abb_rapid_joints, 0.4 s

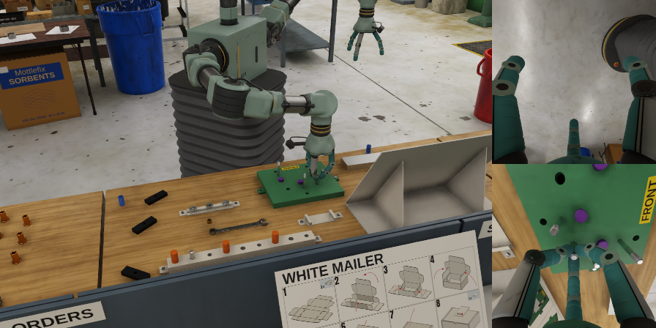R joints 95 44 -106 103 -117 92 115, 492 -237 55, 0 0 -100, -10 99 0, 5, tips 0 -10 146, 9 5 146, -11 6 146. L joints -10 120 5 106 -89 92 -100, 375 477 234, 0 0 -100, 0 -100 0, 142, tips 0 82 147, 71 -41 147, -71 -41 147. Torso joints 368. Base. Camera 916 -1309 788, -46 72 -52, 85 52 -3
T_ROB_R: MoveAbsJ [94.6,44.5,-106.0,103.2,-117.0,91.6,115.3], vmax, fine, tool0;
T_ROB_R: g_MoveTo 5.5;
T_ROB_R: Set_thumb [0.0,-10.2,145.8];
T_ROB_R: Set_index [8.6,4.7,146.4];
T_ROB_R: Set_middle [-10.8,5.8,146.5];
T_ROB_L: MoveAbsJ [-9.6,120.5,5.1,106.1,-89.4,91.7,-100.3], vmax, fine, tool0;
T_ROB_L: g_MoveTo 142.1;
T_ROB_L: Set_thumb [0.0,82.0,146.6];
T_ROB_L: Set_index [71.1,-41.0,146.5];
T_ROB_L: Set_middle [-71.1,-41.0,146.5];
Set_torso [367.8];
Set_base [0.0,0.0,0.0];

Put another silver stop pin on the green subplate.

T_ROB_R: MoveAbsJ [93.1,44.1,-107.1,102.4,-117.3,89.3,116.0], vmax, fine, tool0;
T_ROB_R: g_MoveTo 9.8;
T_ROB_R: Set_thumb [0.0,7.0,136.0];
T_ROB_R: Set_index [-13.8,-7.8,129.5];
T_ROB_R: Set_middle [13.1,-7.4,129.5];
T_ROB_L: MoveAbsJ [-10.0,120.6,5.4,106.0,-89.3,91.6,-100.3], vmax, fine, tool0;
Set_base [-0.1,0.1,0.0];
